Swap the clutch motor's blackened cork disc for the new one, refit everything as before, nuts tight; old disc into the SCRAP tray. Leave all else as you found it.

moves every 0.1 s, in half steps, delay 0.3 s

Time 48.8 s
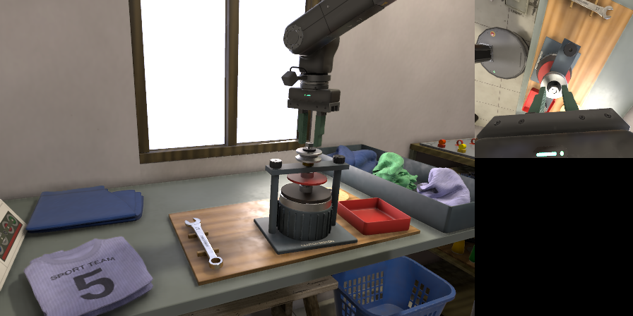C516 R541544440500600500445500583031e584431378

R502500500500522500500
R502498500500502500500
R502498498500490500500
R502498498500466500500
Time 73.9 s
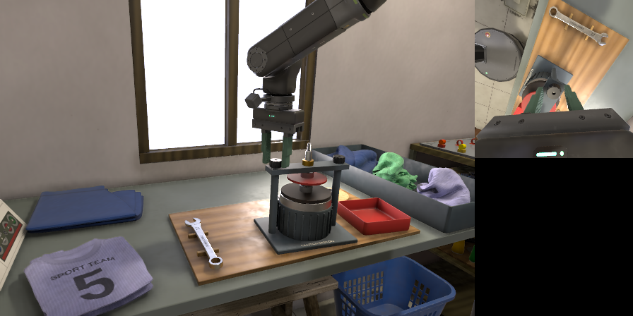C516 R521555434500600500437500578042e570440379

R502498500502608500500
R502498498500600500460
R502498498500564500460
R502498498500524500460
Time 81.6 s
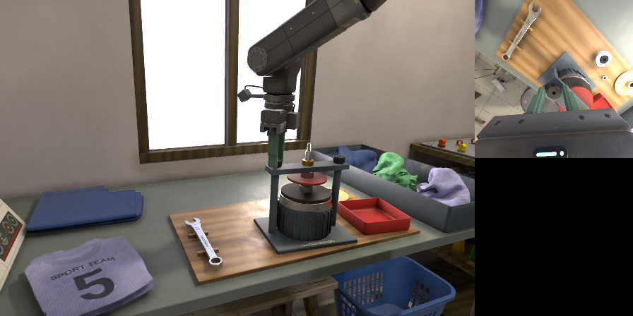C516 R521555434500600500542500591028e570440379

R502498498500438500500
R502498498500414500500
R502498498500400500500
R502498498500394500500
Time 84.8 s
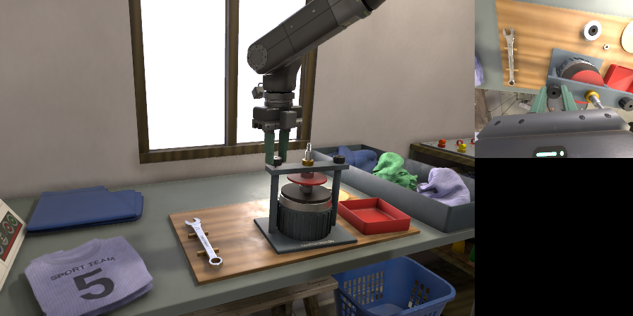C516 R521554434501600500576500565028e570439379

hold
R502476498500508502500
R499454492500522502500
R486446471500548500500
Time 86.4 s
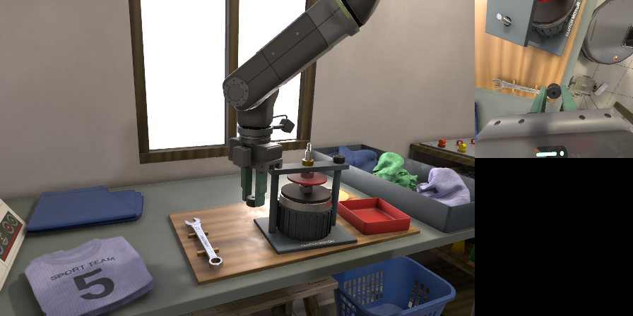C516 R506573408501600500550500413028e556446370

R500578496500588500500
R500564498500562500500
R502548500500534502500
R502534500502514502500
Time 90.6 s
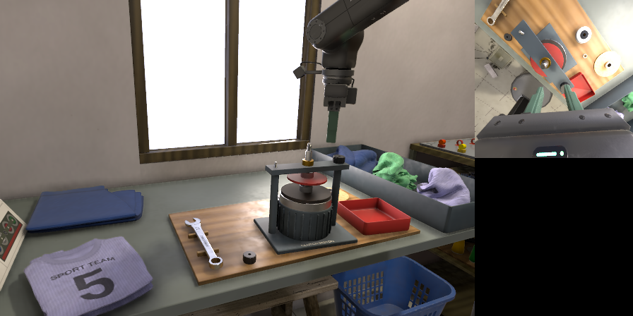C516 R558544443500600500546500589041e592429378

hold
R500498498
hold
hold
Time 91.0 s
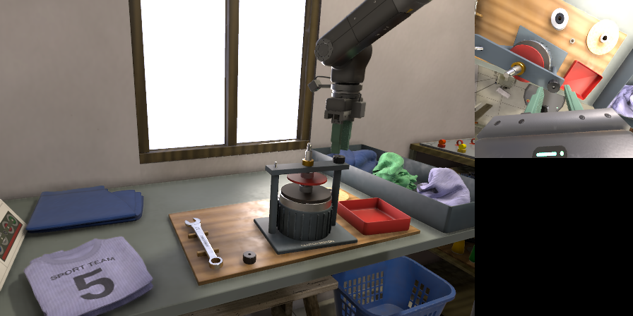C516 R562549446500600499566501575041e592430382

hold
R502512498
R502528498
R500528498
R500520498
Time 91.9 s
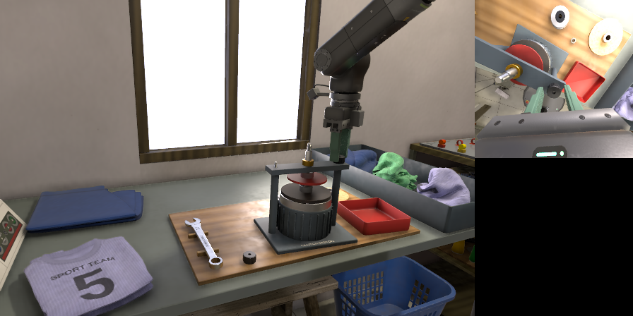C516 R561555446500600500566500576041e589433385

hold
hold
hold
hold
hold
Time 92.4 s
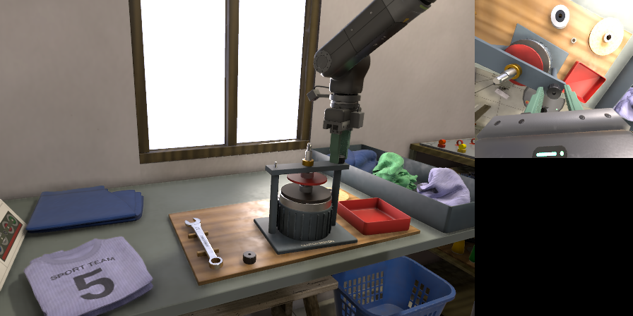C516 R561555446500600500566500576041e589433385

R502498498500496500500
R502498498500472500500
R502498498500440500500
R502498498500414500500
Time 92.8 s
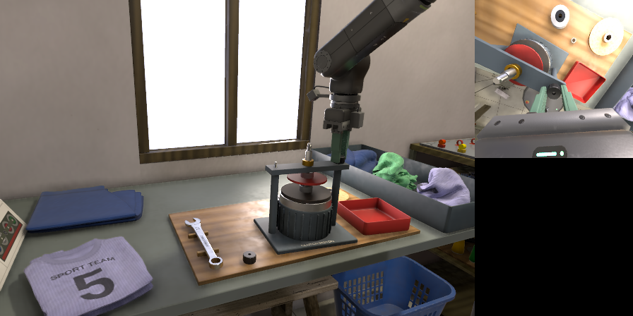C516 R561555446500600500565500576028e589433385

R502498498500398500500
R502498498500392500500
R502498498500390500500
R502498498500390500500
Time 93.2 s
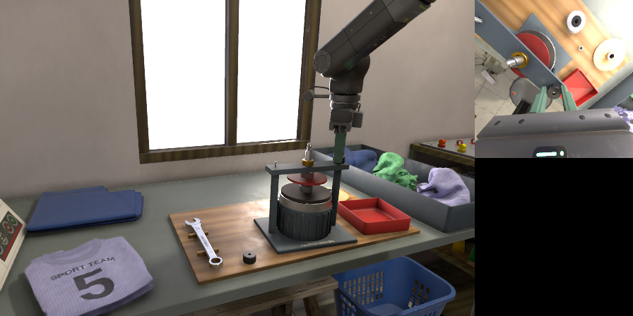C516 R561555446500600500521500598028e589432385

R502498498500392500500
R502498500500392500500
R502498500500390500500
R502498500500390500500
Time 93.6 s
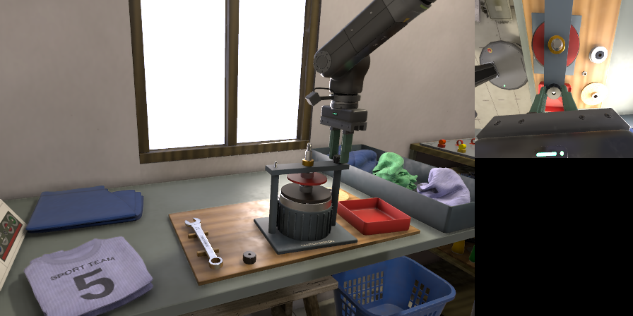C516 R561555446501600500442500582028e589432385

R502498500500392500500
R500498500500392500500
R500498500500392500500
R500498500500390500500
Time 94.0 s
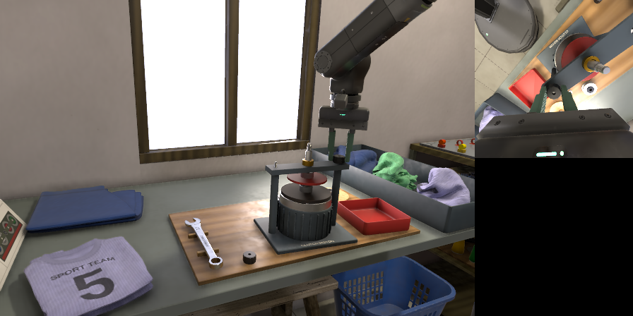C516 R562555446500600500401500513028e589432384

R500498500500390500500
R500498500500392500500
R500498500500392500500
R500498500500390500500
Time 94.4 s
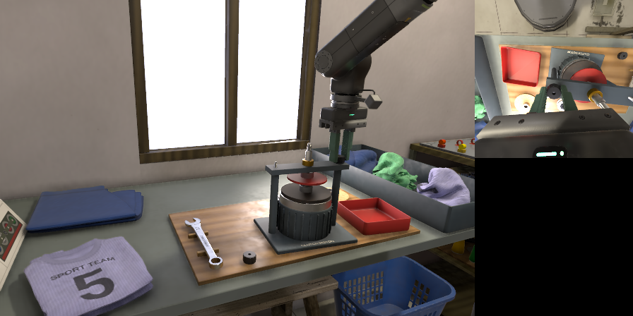C516 R562555446500600500424500436028e589432384

R500498500500390500500
R500498498500392500500
R500498498500392500500
R500498498500390500500
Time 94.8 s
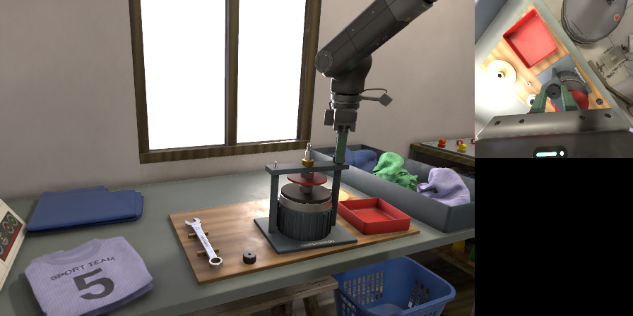C516 R562555446500600500496500400028e590432385

R500498498500390500500
R500498498500392500500
R500498498500392500500
R500498498500390500500
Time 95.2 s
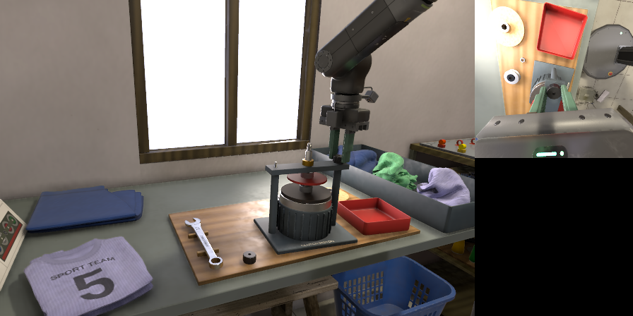C516 R562555446500600500571500429028e589432385

R500498498500394500500
R500498498500408500500
R500498498500426500500
R500498498500458500500
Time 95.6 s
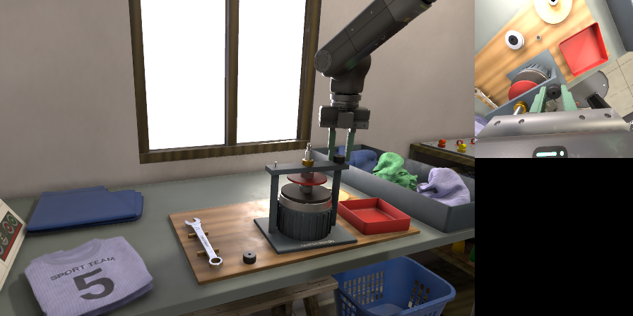C516 R562555446500600500600500504028e589432385

R502498498500486500500
hold
hold
hold
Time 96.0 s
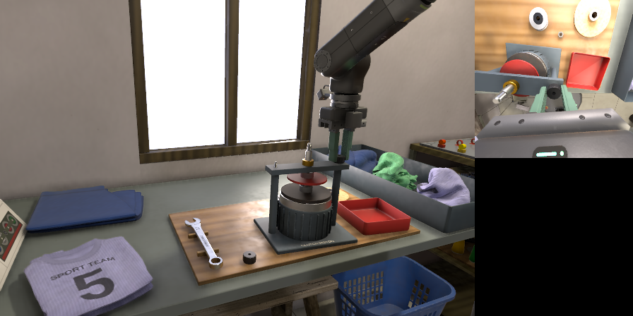C516 R562555446500600499589500546028e589432385

hold
R502498498500502500513
R502498498500506500500
R502498498500518500500
R500500498500534500500
R500500498500564500500
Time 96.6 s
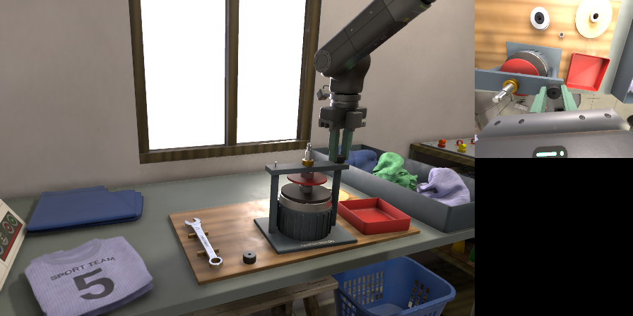C516 R562555446500600499589500546030e589432385

R500498498500592500500
R502498498502604500500
R502498498500608500500
R500498498500608500500
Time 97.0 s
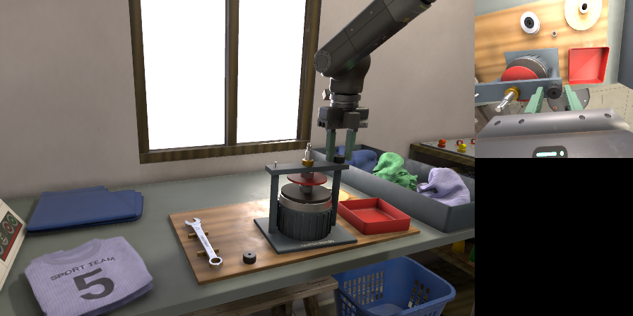C516 R561555446500600499599500510041e589432385

R500500500500608500500
R502500498500608500500
R502498498500608500500
R502498498500608500500
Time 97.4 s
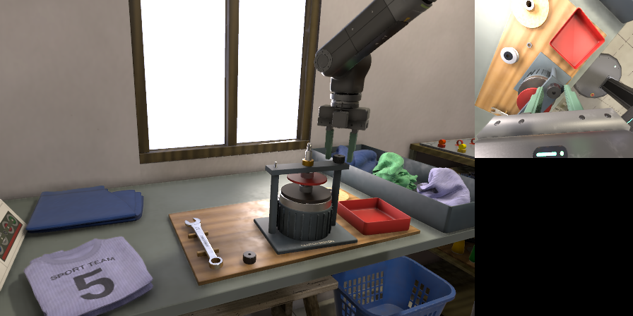C516 R561555446500600500576500434041e589432385

R500498498500608500500
R500498498500610500500
R502498498500610500500
R502500498500608500500
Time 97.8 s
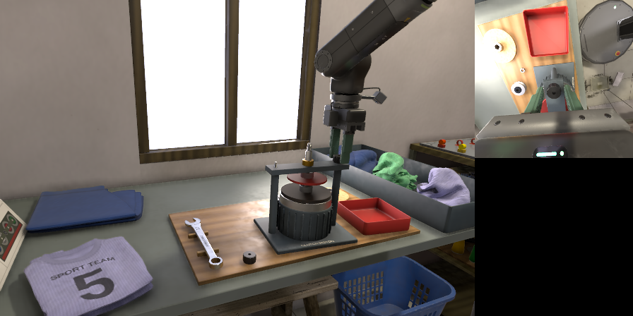C516 R562555446500600500503500400041e589432385

R502500500500608500500
R500498500500608500500
R502498498500608500500
R502498496500608500500
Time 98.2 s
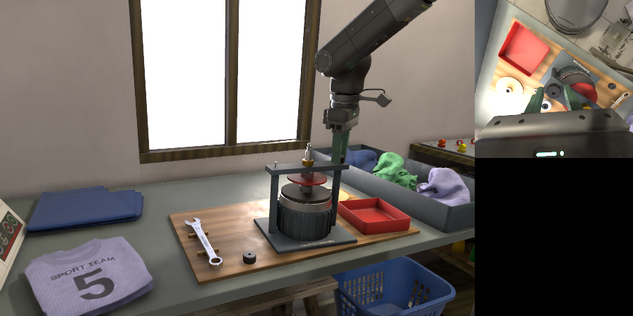C516 R562555446500600500429500430041e589432385

R502498498500608500500
R500498498500608500500
R500500498500608500500
R502500498500608500500
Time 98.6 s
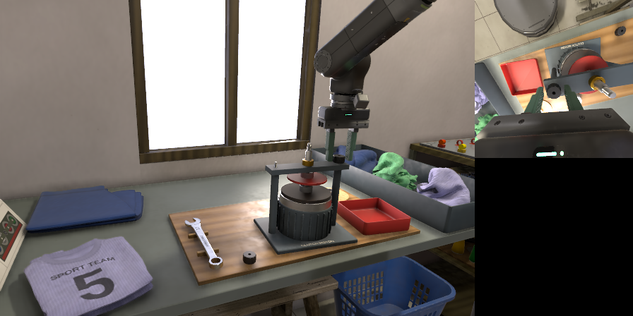C516 R562555446500600500400500505041e589432385

R502498498502608500500
R502498498502608500500
R500498498500608500500
R500498500500608502500
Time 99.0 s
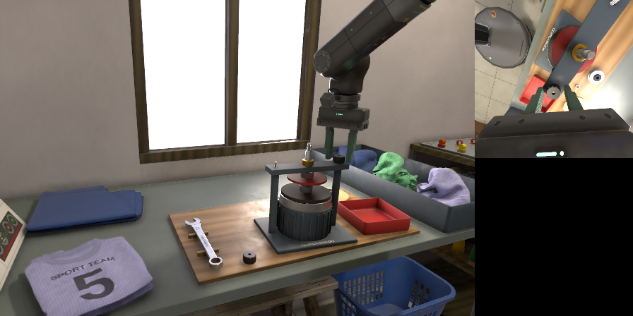C516 R562555446501600500435501576041e589432385

R502500500500608500500
R502500498500608500500
R500498498502602500460
R502498498502564500500
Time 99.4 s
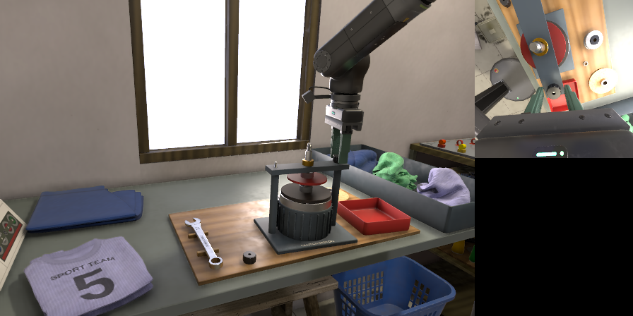C516 R561555446500600500512500599041e589432385

R502498498500522500500
R502498498500502500500
R500498498500490500500
R502500498500466500500
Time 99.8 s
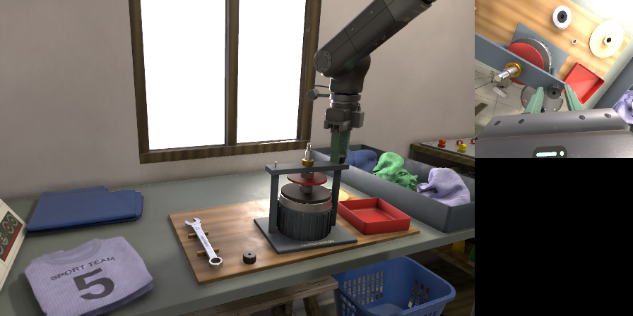C516 R562555446500600500565500576041e589432385

R502498498500440500500
R502498498500416500500
R502498498500398500500
R502498498500392500500
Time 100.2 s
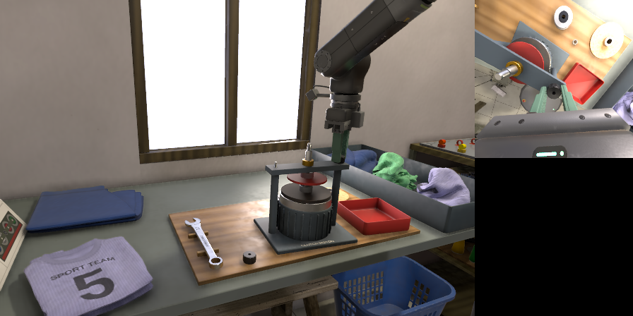C516 R562555446500600500551500586028e589432385

R502498498500392500500
R502498498500392500500
R502498498500392500500
R502498498500392500500
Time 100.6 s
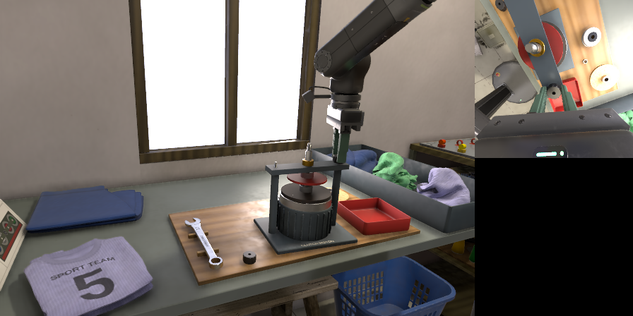C516 R562555446500600500478500598028e589432384

R502496500500392500500
R500496500500392500500
R500496500500392500500
R500496500500390500500
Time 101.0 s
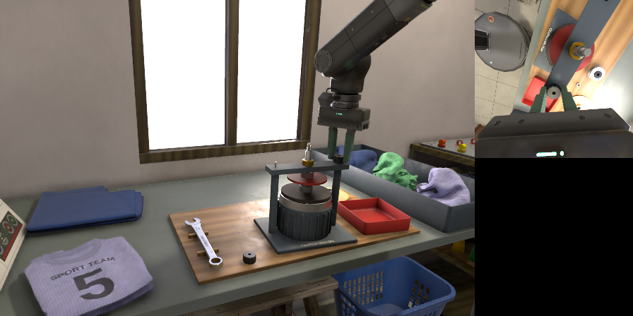C516 R562555446500600500414500550028e589432384

R500496500500390500500
R500496500500392500500
R500496500500392500500
R500496500500392500500
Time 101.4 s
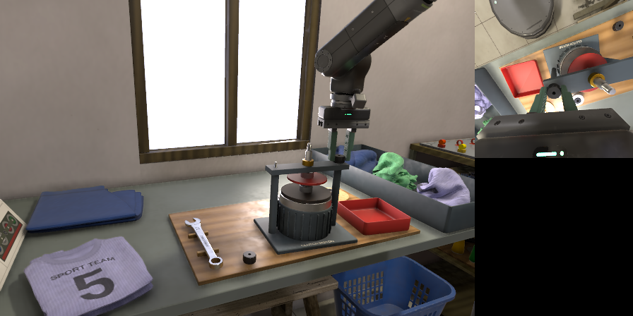C516 R562555446500600500402500480028e589432384

R500494498500392500500
R500494498500392500500
R500494498500390500500
R500494498500390500500
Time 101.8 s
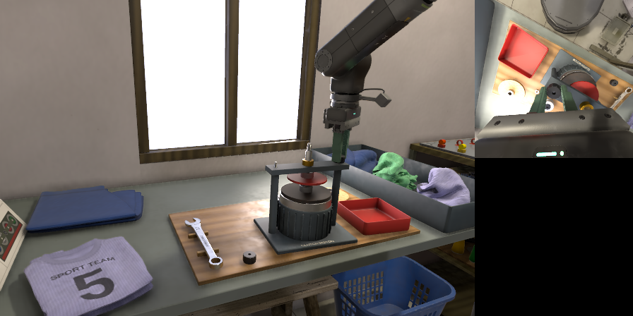C516 R562555446500600500456500410028e590432384

R500494498500392500500
R500494498500392500500
R500494498500392500500
R500494498500392500500
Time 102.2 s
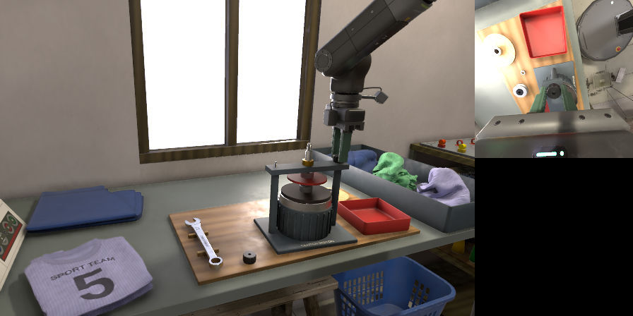C516 R562555446500600500537500407028e590432384

R500492498500392500500
R500492498500392500500
R500492498500394500500
R500492498500406500500
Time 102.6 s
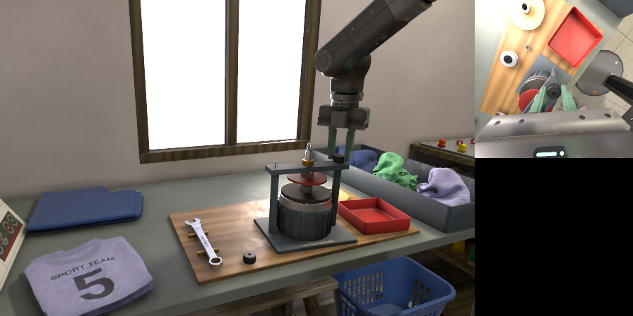C516 R562555446500600500593500463028e589432384

R500492498500426500500
R500492498500458500500
hold
R500492498500498500500
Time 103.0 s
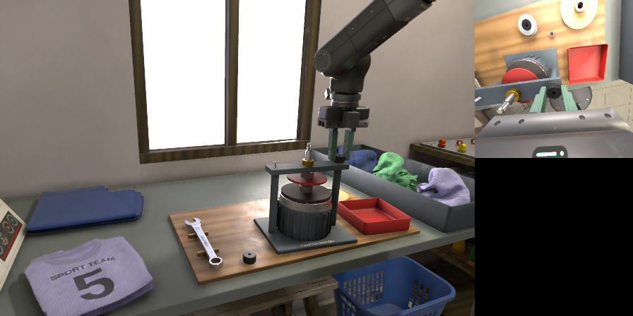C516 R562555446500600500593500536028e589432384

hold
R502492498500500500513
R502494498500502500500
R500498498500506500500
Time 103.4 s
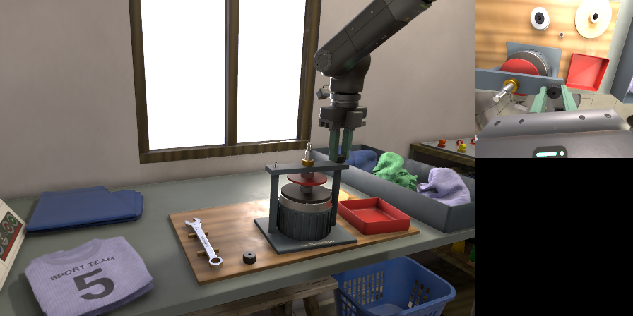C516 R562555446500600500588500547028e589432384

R500498498500518500500
R502500498500534500500
R502502498500564500500
R502502498500592500500
R502500498500606500500
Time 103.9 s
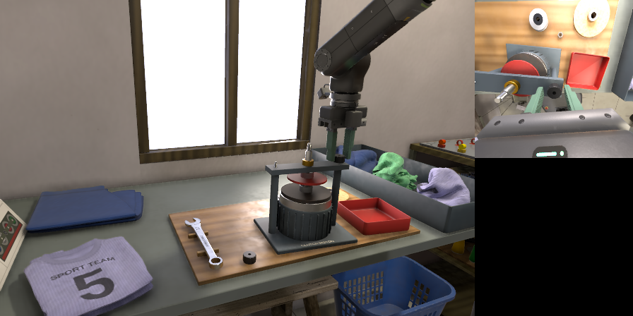C516 R561554446500600500593500538041e589432384

R502498498500608500500
R502498498500608500500
R500498498500608500500
R500498498500608500500
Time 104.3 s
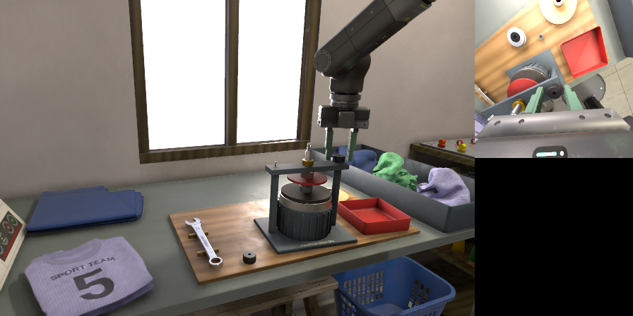C516 R562555446500600500595500470041e589432385

R502500498500608500500
R502500498500608500500
R502498498500608500500
R500498498500608500500
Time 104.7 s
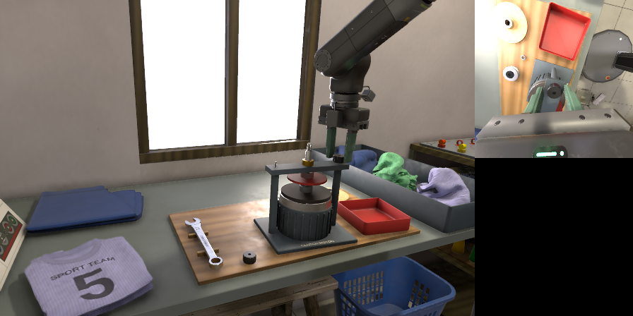C516 R561555446500600500543500410041e589432385

R500498498500608500500
R500498498500608500500
R502498498500608500500
R502498498500610500500
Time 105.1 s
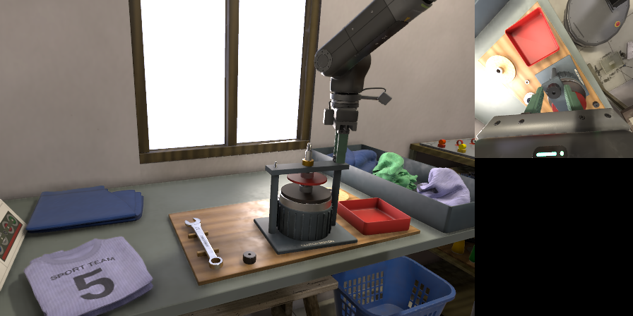C516 R562555446500600500463500407041e589432385

R502498500500610500500
R502500500500608500500
R502500498500608500500
R500498498500608500500
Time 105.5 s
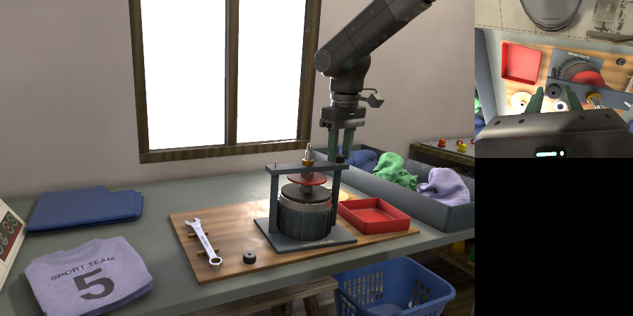C516 R562555446500600500407500464041e589432385

R500498498502608500500
R502498498502608500500
R502498498500608500500
R502498498500608500500
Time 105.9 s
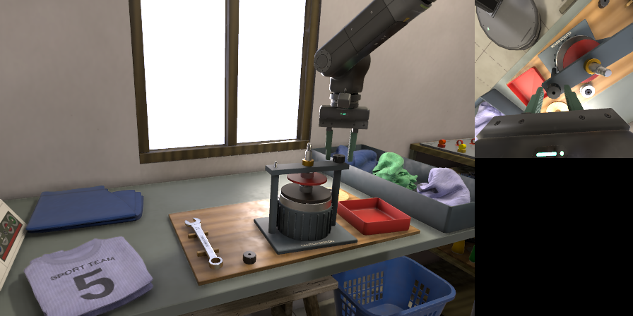C516 R561555446500600500410500544041e589432385

R500500498500608500500
R500498498500608500500
R502498498502608500500
R502498498502608500500
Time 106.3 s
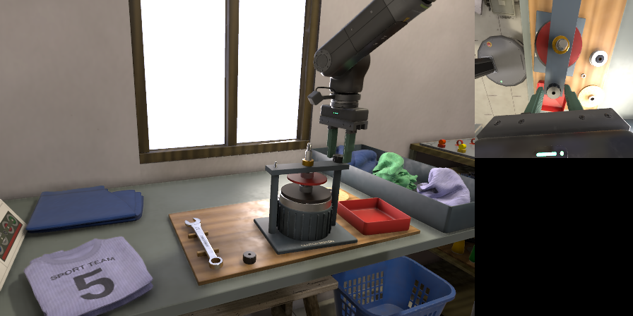C516 R562555446501600500462500592041e589432385

R502498498500600500460
R500500500500564500500
R500500500500524500500
R502498498500502500500
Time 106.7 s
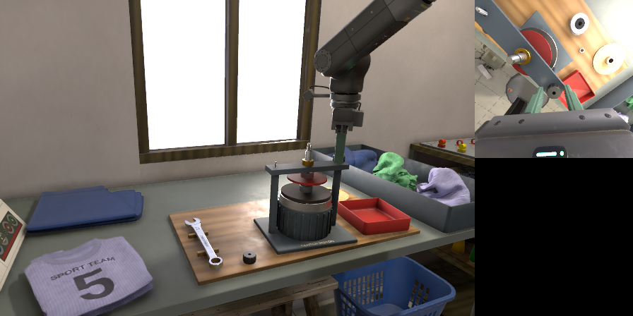C516 R562555446500600500550500587041e589432385

R502498496500490500500
R502498498500466500500
R502498498500440502500
R502498498500414502500
